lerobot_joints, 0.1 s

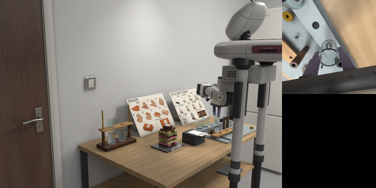R joints 31 88 96 51 87 84 31, 613 -568 888, 0 -1 -100, 92 -39 0, 44. Torso joints 681. Base. Camera -399 1338 1419, 69 -70 -17, -71 -70 -1
{"j1.pos": 30.9, "j2.pos": 88.4, "j3.pos": 96.3, "j4.pos": 51.4, "j5.pos": 87.3, "j6.pos": 83.5, "j7.pos": 30.9, "grip.pos": 40, "t1.pos": 680.6, "forward.pos": 0.0, "left.pos": 0.0, "turn_left.pos": 0.0}

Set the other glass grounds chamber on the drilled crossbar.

{"j1.pos": 25.0, "j2.pos": 90.8, "j3.pos": 95.5, "j4.pos": 59.4, "j5.pos": 86.3, "j6.pos": 85.1, "j7.pos": 29.0, "grip.pos": 32, "t1.pos": 680.7, "forward.pos": -0.1, "left.pos": -0.2, "turn_left.pos": 0.0}
